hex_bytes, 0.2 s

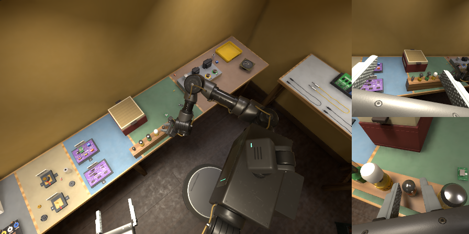R -77 1154 458, -69 66 30, 40 0 92, 33. L -228 767 -26, -34 25 91, 94 3 34, 110. Base. Camera 1279, 0 91 42, 100 -1 0

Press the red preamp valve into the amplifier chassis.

809808840800800800B29800800800800800800000800800800
